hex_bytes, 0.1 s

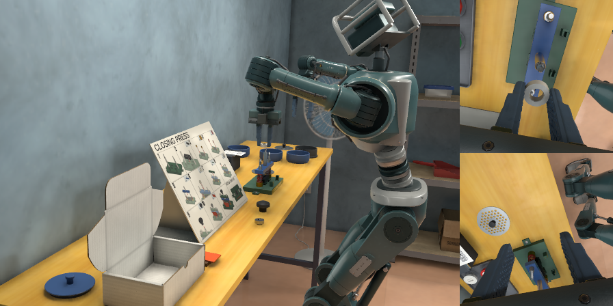R 300 297 2018, -6 99 -12, 88 0 -48, 54. L 136 372 1797, 1 100 0, 94 -1 -34, 27. Base. Camera 544, 1 22 97, 100 -3 0

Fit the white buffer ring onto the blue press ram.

800800800800800800817877802811826807806FFF800800800
